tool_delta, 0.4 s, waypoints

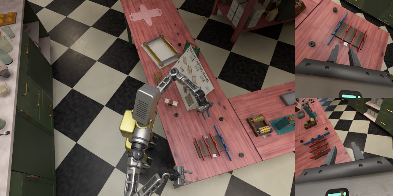R 235 1332 151, 85 53 -5, -5 0 -100, 46. L 429 1400 606, 36 73 -58, -85 0 -53, 31. Base. Camera 2547, -3 87 49, 100 3 0

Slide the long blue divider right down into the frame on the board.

R500500500 L537449654480515520500
